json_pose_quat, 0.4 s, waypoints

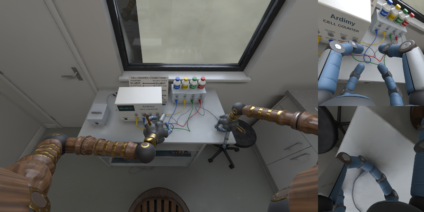R 608 -502 837, -1 0 -100, 22 98 0, 0, tips 0 -8 163, 135 0 167, 0 8 163, -135 0 167. L 539 -11 1083, 85 -23 -48, 38 -39 84, 56, tips 0 38 179, 37 0 179, 0 -38 179, -38 0 179. Base. Head 0 50. Camera 114 -2 1745, 64 0 -77, 0 -100 0
{"right": {"position": [0.608, -0.502, 0.837], "rotation": [0.003, -0.108, -0.994, -0.001], "gripper": 0.000, "thumb": [0.000, -0.008, 0.163], "index": [0.135, 0.000, 0.167], "middle": [0.000, 0.008, 0.163], "ring": [-0.135, 0.000, 0.167]}, "left": {"position": [0.539, -0.011, 1.083], "rotation": [0.356, 0.749, 0.424, 0.364], "gripper": 0.056, "thumb": [0.000, 0.038, 0.179], "index": [0.037, 0.000, 0.179], "middle": [0.000, -0.038, 0.179], "ring": [-0.038, 0.000, 0.179]}, "base": [0.000, 0.000, 0.000], "head": [0.001, 0.874]}

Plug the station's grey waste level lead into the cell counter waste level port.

{"right": {"position": [0.608, -0.502, 0.867], "rotation": [0.003, -0.109, -0.994, -0.001], "thumb": [0.000, -0.001, 0.158], "index": [0.131, 0.000, 0.169], "middle": [0.000, -0.003, 0.155], "ring": [-0.125, 0.000, 0.173]}, "left": {"rotation": [0.356, 0.750, 0.424, 0.363], "index": [0.038, 0.000, 0.178], "middle": [0.000, -0.039, 0.178], "ring": [-0.039, 0.000, 0.179]}}
